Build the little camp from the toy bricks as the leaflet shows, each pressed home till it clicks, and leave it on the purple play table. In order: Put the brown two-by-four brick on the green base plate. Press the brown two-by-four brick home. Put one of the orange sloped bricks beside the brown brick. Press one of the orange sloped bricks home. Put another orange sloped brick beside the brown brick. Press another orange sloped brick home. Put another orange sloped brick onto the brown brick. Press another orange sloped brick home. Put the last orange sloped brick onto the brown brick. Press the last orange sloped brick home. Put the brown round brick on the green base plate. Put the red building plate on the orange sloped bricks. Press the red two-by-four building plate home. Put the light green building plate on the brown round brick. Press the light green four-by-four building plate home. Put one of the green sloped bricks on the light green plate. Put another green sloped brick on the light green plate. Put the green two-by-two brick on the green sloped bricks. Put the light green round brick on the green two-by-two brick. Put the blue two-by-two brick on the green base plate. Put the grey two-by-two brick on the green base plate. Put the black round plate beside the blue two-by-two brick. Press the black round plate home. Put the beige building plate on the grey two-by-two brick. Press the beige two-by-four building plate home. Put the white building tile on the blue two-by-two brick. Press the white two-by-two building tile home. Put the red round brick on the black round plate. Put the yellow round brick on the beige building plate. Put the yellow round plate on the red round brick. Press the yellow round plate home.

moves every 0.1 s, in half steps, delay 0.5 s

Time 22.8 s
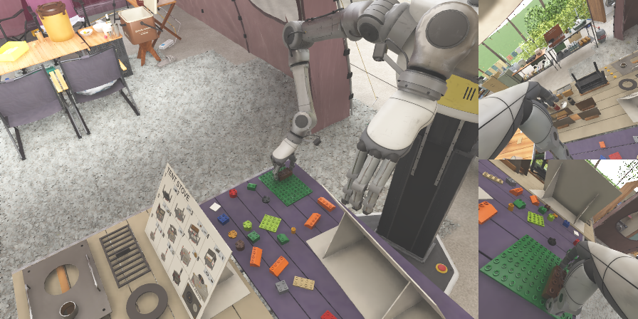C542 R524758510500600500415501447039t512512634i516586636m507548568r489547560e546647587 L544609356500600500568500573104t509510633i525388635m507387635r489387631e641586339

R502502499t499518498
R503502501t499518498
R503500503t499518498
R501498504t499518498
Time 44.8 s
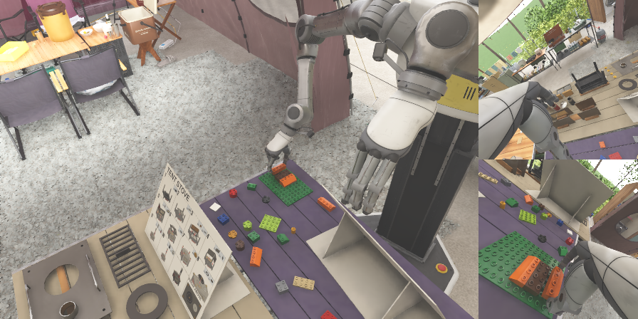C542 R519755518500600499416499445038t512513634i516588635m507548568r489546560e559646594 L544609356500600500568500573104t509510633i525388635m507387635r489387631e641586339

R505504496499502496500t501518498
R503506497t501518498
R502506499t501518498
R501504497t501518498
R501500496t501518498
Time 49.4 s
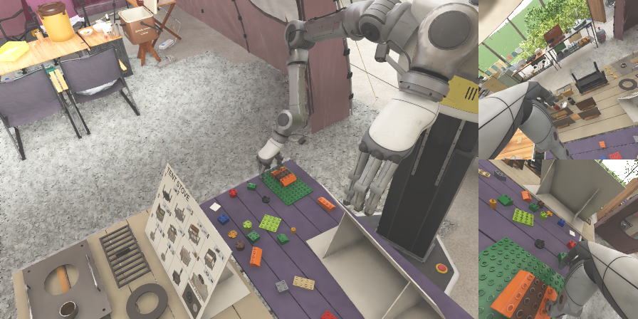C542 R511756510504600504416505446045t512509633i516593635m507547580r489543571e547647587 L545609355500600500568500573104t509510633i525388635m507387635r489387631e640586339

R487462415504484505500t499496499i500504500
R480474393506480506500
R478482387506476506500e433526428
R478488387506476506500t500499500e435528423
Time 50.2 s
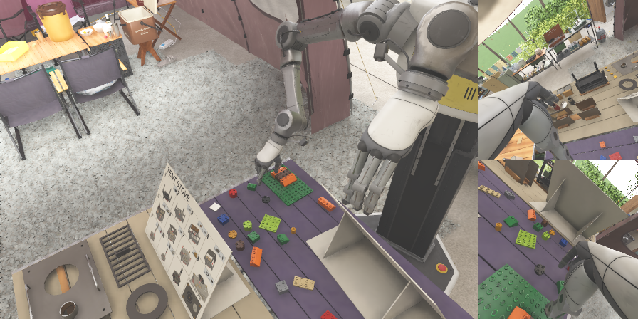C542 R508745492497600504423500436050t511506634i516596635m507547580r489543571e539646582 L545609355500600500568500573104t509510633i525388635m507387635r489387631e641586339

R478502387505468509500
R478504387505466509500
R476504390503466508500
R477502392501466508500e466502402
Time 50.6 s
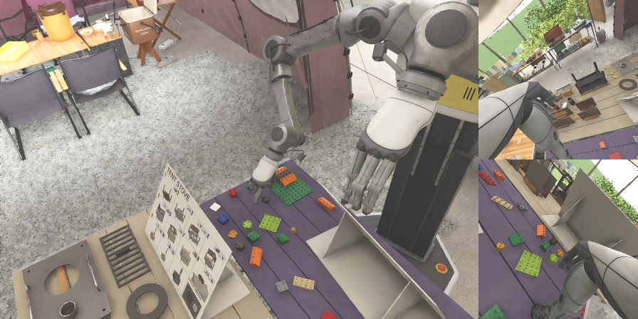C542 R502744468491599507437500423051t511505634i516597635m507547580r489543571e527652565 L544609356500600500568500573104t509510633i525388635m507387635r489387631e641586339

R479502397501466508500
R481502416500472506500
R487502439501480504500
R496498470501490502500
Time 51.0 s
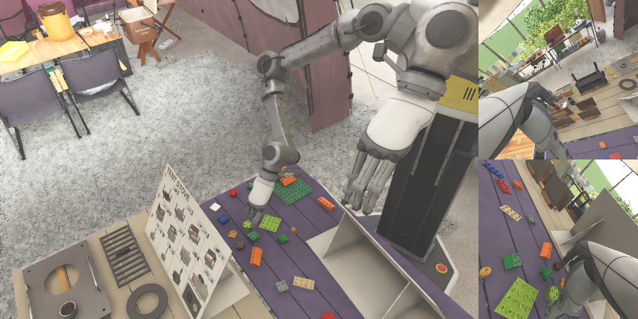C542 R496745444483598509457501410051t511505634i516597635m507547580r489543571e518657546 L544609355500600500568500573104t509510633i525388635m507387635r489387631e641586339

R500496489
R503498501498500501500
hold
hold
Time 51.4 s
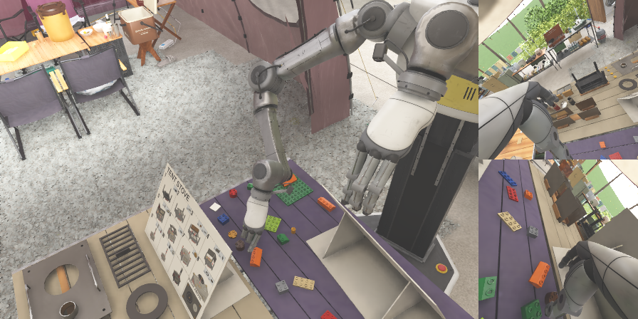C542 R491746424477597506478500403051t511505634i516597635m507547580r489543571e511657527 L544609355500600500568500573104t509510633i525388635m507387635r489387631e641586339

R508516493t500501500i500499500
R514532485t500504500i500496500
R516542484t500501500i500499500
R512540487
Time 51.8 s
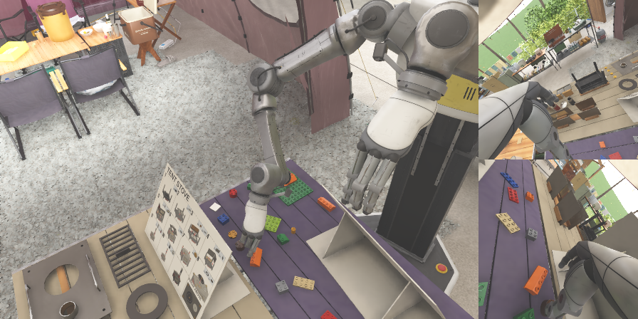C542 R490746422476597505481500402051t511505634i516597635m507547580r489543571e510657523 L545609356500600500568500573104t509510633i525388635m506387635r489387631e641586339

R509536495i500501500
R504528499t500501500i500498500
R503522501t501505500i500494500
R502514499t501508500i500491500
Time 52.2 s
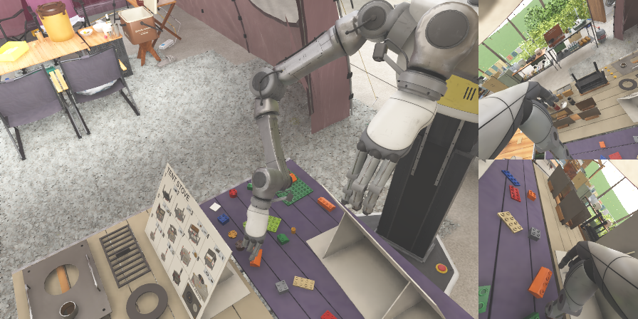C542 R492751420476597505481500402047t511507634i516594635m507547580r489543571e512660521 L544609355500600500568500573104t509510633i525388635m507387635r489387631e641586339

R503506501t501509500i500495500
Rt500498500i500499500
R503500501t500504500i501494500
Rt500511499i501486499m500500497r500500497
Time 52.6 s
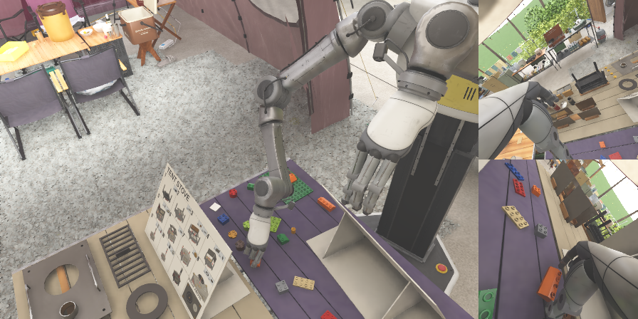C542 R493758419476597505480500402047t511507634i516594635m507547580r489543571e516666518 L545609356500600500568500573104t509510633i525388635m507387635r489387631e641586339

Rt501518498i502482498
Rt501517498m500500496r500500497
Rt501518498i502482498m500500497r500500497
Rt501517498m500500497r500500497
Rt500517498m500500497r500500497
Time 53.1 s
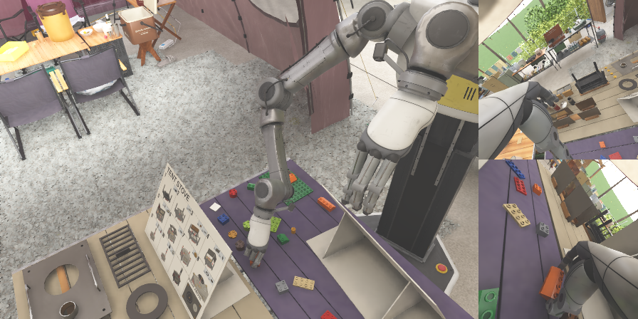C542 R493760419476597505480500402040t512511634i516589635m507547580r489543571e517668517 L545609355500600500568500573104t509510633i525388635m507387635r489387631e641586339

Rt501517498m500500497r500501497
R503494501t501517498m500500497r500501497
R506478506500502500500t501517498m500500497r500501497
R510458518500506500500t501517498m500501497r500501498
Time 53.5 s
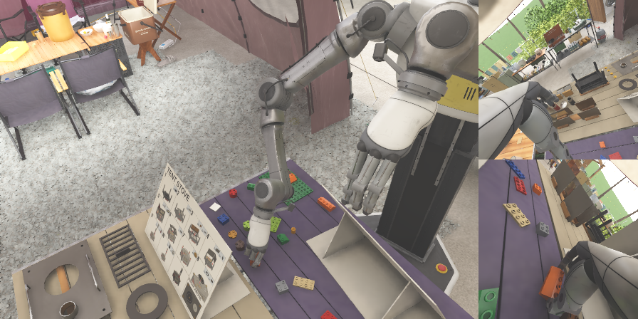C542 R493760419476597504480500402038t512513634i516587635m507547575r489543567e518668517 L545609355500600500568500573104t509510633i525388635m507387635r489387631e641586339

R520448546500512500500t501517498e485474548
R534448573500518500500t501517498m500501498r500502499
R542456591500524500500t501517498
R545464599502526499500t501518498
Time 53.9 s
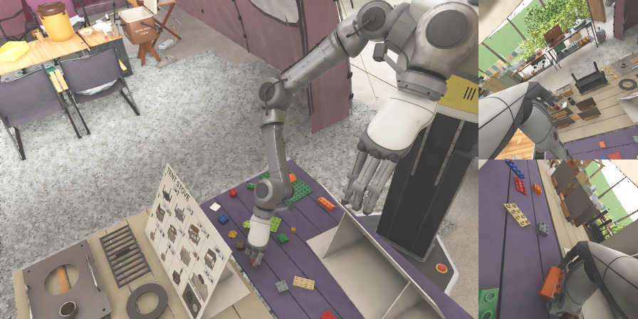C542 R493760419476597504480500402038t512513634i517587635m507547571r489544563e517668518 L545609355500600500568500573104t509510633i525388635m507387635r489387631e641586339

R544474603502528499500t501518498e525490583
R543482604500528500500t501518498e530490581
R541490606501528502500t501517498e534492579
R540496609503530501500t501517498e538492578
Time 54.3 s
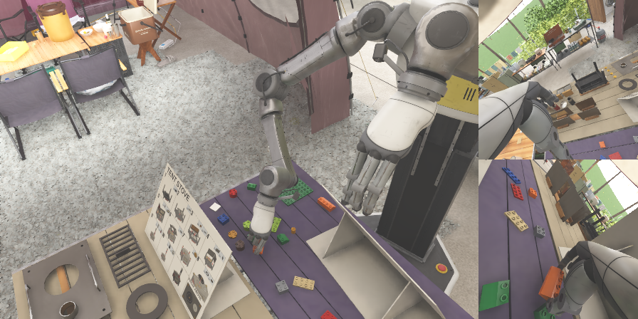C542 R497750427477597506472500404039t512513634i517587635m507548568r489546561e516664528 L544609355500600500568500573104t509510633i525388635m507387635r489387631e641586339

R538498610502530499500t502518498e541490575
R539498611502528499500t502518498e543484574
R538500610501528502500t502518498e543480570
R538502610501530502500t502517498e544478565
